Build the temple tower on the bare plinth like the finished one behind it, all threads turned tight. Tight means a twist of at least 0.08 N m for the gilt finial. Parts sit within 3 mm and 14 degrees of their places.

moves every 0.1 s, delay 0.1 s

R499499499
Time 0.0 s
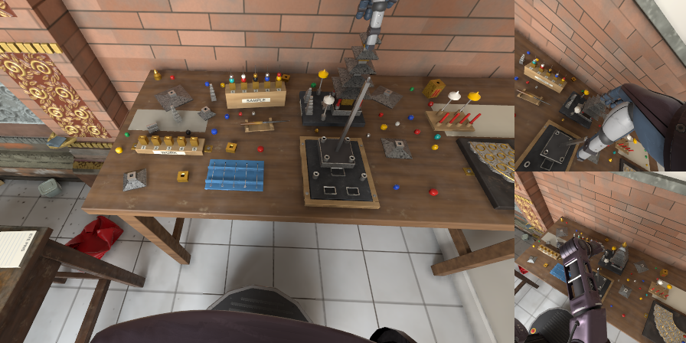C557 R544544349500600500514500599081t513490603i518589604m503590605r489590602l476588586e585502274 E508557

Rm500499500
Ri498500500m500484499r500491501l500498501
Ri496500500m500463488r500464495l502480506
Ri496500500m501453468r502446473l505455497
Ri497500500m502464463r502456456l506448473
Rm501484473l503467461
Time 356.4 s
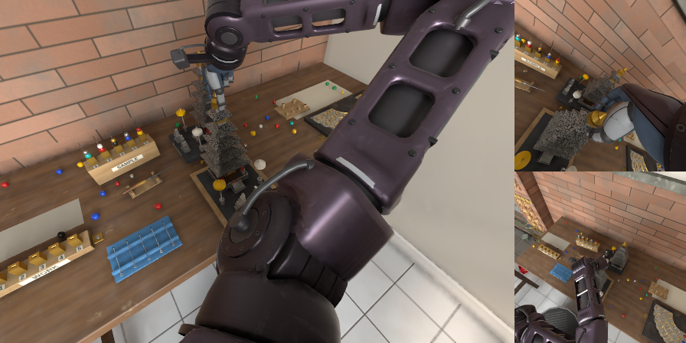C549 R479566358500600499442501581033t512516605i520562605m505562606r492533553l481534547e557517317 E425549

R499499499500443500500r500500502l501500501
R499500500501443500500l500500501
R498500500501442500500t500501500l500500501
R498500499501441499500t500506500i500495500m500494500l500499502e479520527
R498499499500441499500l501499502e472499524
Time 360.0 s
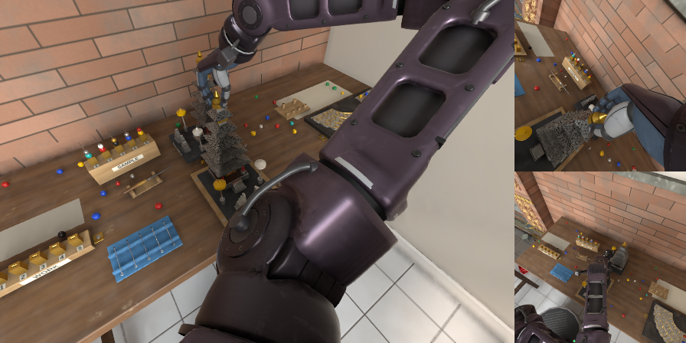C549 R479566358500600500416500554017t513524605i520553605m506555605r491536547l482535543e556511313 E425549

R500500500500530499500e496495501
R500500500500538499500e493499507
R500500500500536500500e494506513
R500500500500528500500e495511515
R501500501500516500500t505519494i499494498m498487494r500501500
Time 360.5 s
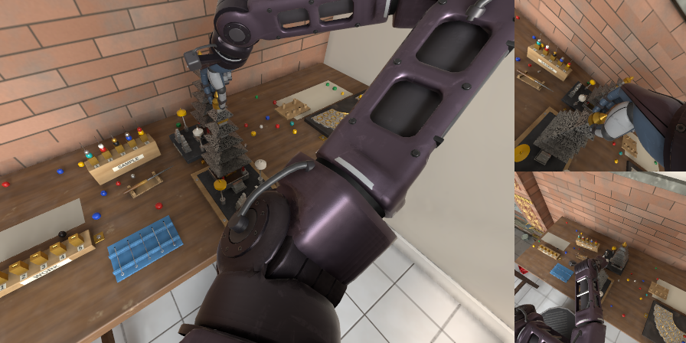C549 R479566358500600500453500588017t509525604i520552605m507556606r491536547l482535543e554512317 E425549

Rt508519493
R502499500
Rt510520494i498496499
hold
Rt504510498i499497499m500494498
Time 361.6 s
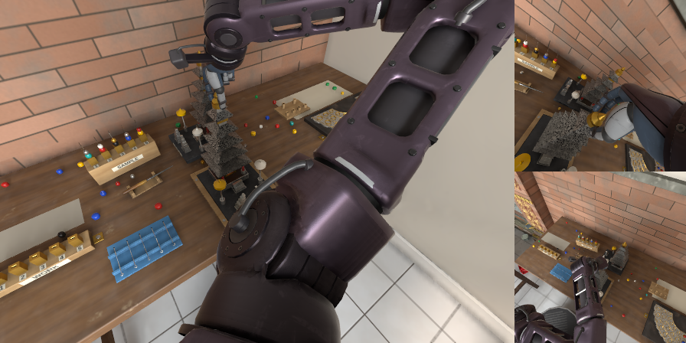C549 R479566358500600500462500593026t509520604i522557605m505560605r491536547l482536543e553512317 E425549

Rt503499500i498502500r500498505l501498504
R499500499500495500500t502501500i499499500m500499500r500499504l501499503
R499500499500488500500
R499499499500479500500
R499499499500472499500r500500501l500500501
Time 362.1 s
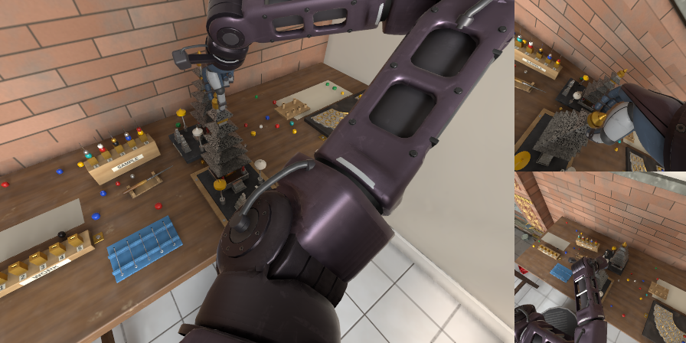C549 R479566358500600500455500590034t512516604i520562605m505562605r491534554l482533549e554513317 E425549

R499500499500467500500r500500501l500500501
R499500499500466500500e511529507
R499500499500468500500t500505500i500496500m500495500
R499500499500473499500
R498500499500480500500m500495500
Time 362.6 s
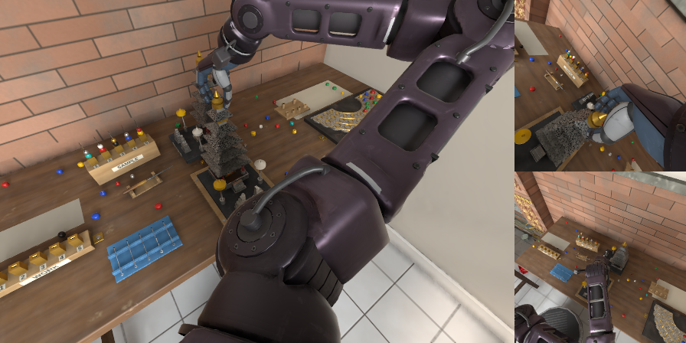C549 R479566358500600500417500556031t513517604i520561605m505561605r491534555l482533550e560524318 E425549

Rt500504500i500496500m500495500
Rt500504500m500495500
Rt500499500i500497501m501500500
Ri499496501
Ri499495500m500500499
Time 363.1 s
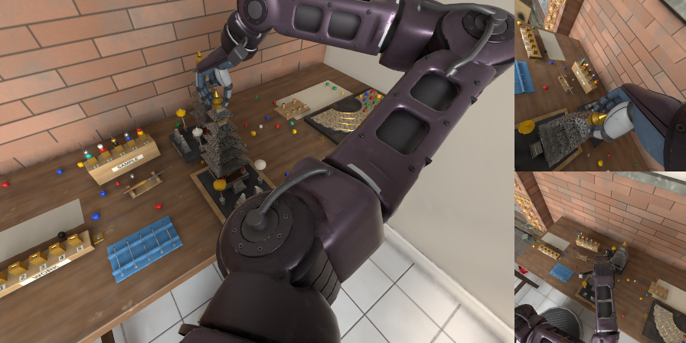C549 R479566358500600500408500540022t512522605i520556605m505555606r491534555l482533550e560529320 E425549

Rt500503499i499498499m500497499
Rt501509498i499496498m499495498r500500499l500500499
Rt501512497i499495498m500494498r500500497l501500498
Rt501512497i499493498m500494498
Rt501512497m500493498l501500498
R499499499501501500500r500500498l501500498
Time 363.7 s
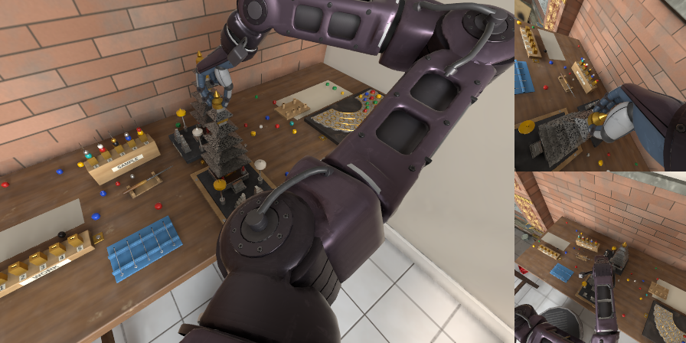C549 R479566358500600500408500540019t512523604i520554605m506555605r492534553l482533548e560529320 E425549

R500499499501508499500r500500498
R500499499500518499500t501512497r500500498l500500498
R500499498500533500500t501513497i499492498r500500498l500500498
R500499499500543500500t503515496m499492497r500500498e490466490
R500499498501540500500t504512497m499493497r500501498l500501498e489480499
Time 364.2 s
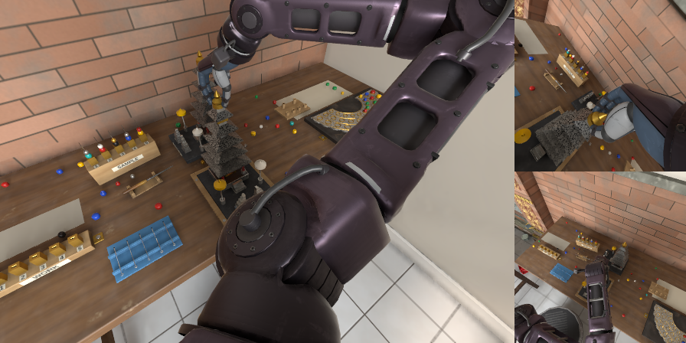C549 R479566358501600500425500567018t509524604i520554605m506555605r492534550l482533545e560522317 E425549

R500499499501529500500t507514496i498492497m499490496r500501498
R501500501501516500500t506515496i498492497m500488495e495500505
Rt506516495r500501499l500501499
hold
hold
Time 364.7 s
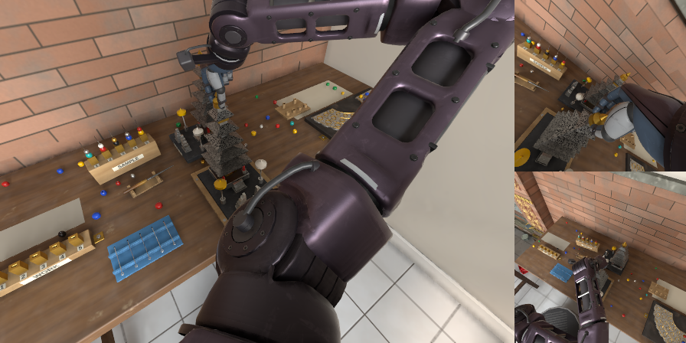C549 R479566358501600501452500588017t510524604i520552605m506556606r492535548l482535543e556517318 E425549

R501499500500501500500t505512497i499495499m499491497
Rt502504499i500498499m499497499
Rt500499500i500501500m500501500
Rt500497500i500503500m500503500
Rt500495500i500505500m500505500
Rt501487500i500514500m500511499r500500502l500499503
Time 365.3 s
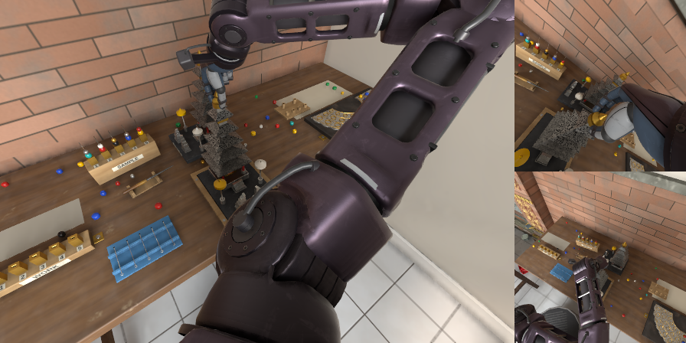C549 R479565358501600501453500588024t510521604i521556605m506559606r492535548l482535543e556517318 E425549

Rt502490500i500515499m499509499r500499505
Ri499509500m499505499l500498505
Ri499502500m499501500r500500502
Rr500500502l500500502
R499499499500499500500i500498500l501500501
R499498499500497500500l501500501
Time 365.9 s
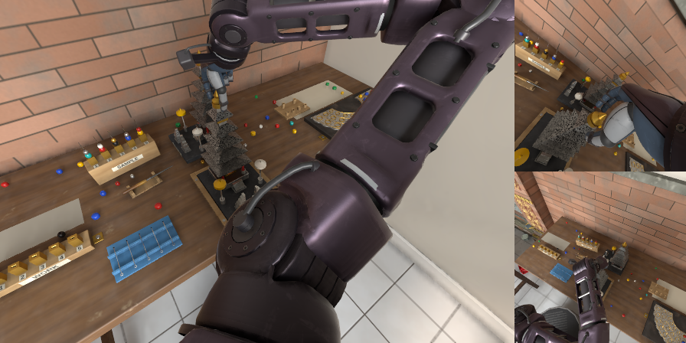C549 R480565358501600501453500588044t512511604i520568605m505568605r492534552l482533548e556517318 E425549

R499495499500495500500r500500502l500500501
R499490499500491500500l500500501
R499486499500487500500l500500501
R499483499500484500500
R499482499500483500500
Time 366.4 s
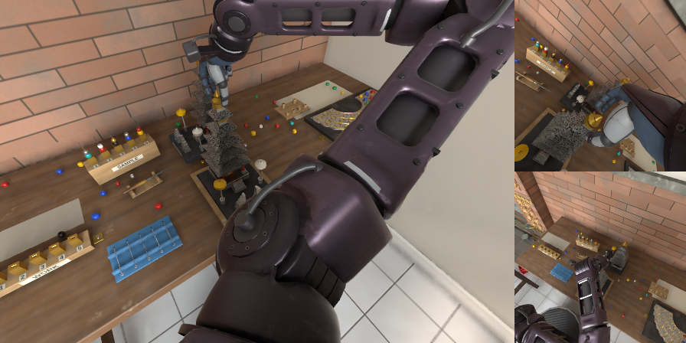C549 R480562358500600501443500582044t512511604i520567605m505568605r492534555l482533550e557518317 E425549

R499484499500484500500
R499487498499487500500
R500490491498493502500
R501493483497498504500
R502495471495499506500
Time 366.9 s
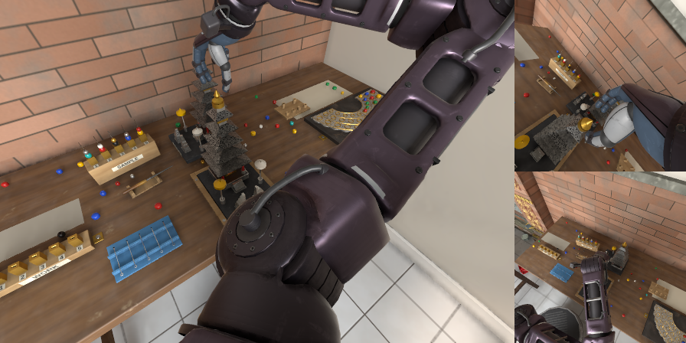C549 R480555357499600499425500566044t512511604i520567605m505568605r492534555l482533550e559522317 E425549

R504497463492499507500e516515489
R508497462491499506500e517521490
R512497466492499504500e517520488
R512498475494500503500
R511499483496501502500
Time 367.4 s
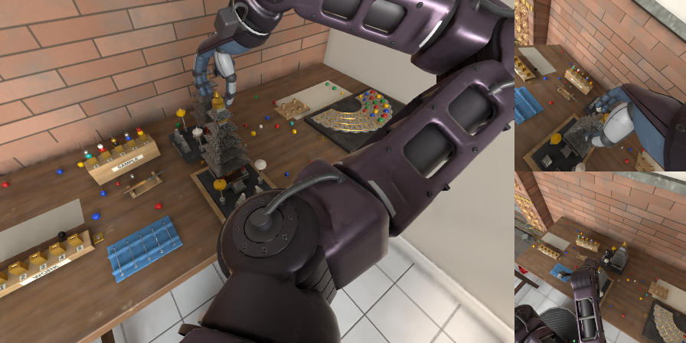C549 R483553341489599488424500565044t512511604i520567605m505568605r492534555l482533550e567529312 E425549

R506499492
R501499497499500501500
R498500499
hold
hold
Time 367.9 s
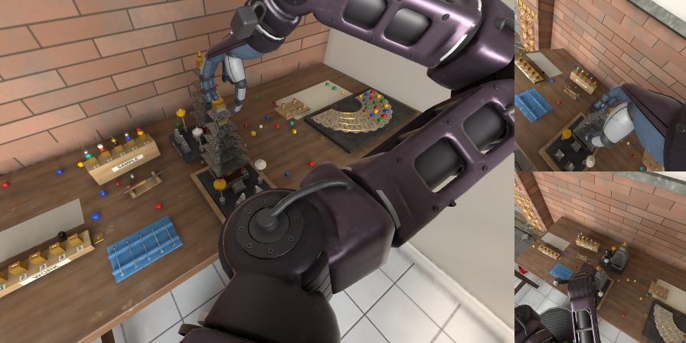C549 R486553337486598485425500566044t512511604i520567605m505568605r492534555l482533550e570531308 E425549

hold
hold
hold
hold
hold
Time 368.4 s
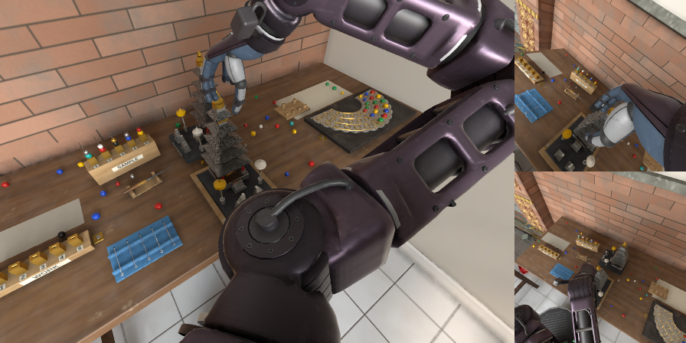C549 R486553337486598485425500566044t512511604i520567605m505568605r492534555l482533550e570531308 E425549

hold
hold
hold
hold
hold
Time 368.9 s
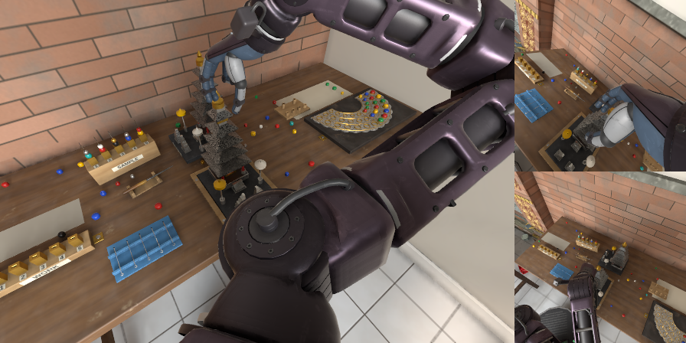C549 R486553337486598485425500566044t512511604i520567605m505568605r492534555l482533550e570531308 E425549

done
